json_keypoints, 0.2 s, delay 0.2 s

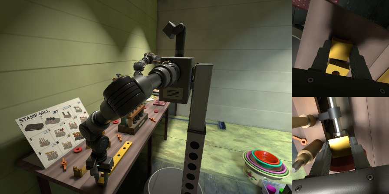R 422 -124 203, 0 22 -98, 100 1 0, 33. L 275 587 26, 1 0 -100, 98 21 1, 33. Base. Camera -98 996 591, 34 -89 -29, -93 -36 1
{"right": {"points": [421.8, -150.1, 320.6, 395.3, -124.6, 203.4, 448.6, -123.8, 203.6]}, "left": {"points": [273.9, 587.2, 146.3, 300.8, 592.2, 26.5, 248.8, 581.1, 26.2]}, "base": [0.0, 0.0, 0.000]}

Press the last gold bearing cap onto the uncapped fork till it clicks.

{"right": {"points": [423.4, -150.4, 314.8, 402.6, -125.8, 197.4, 444.0, -125.2, 197.5]}, "left": {"points": [278.7, 585.7, 147.0, 299.5, 589.6, 27.1, 259.0, 581.0, 26.9]}}
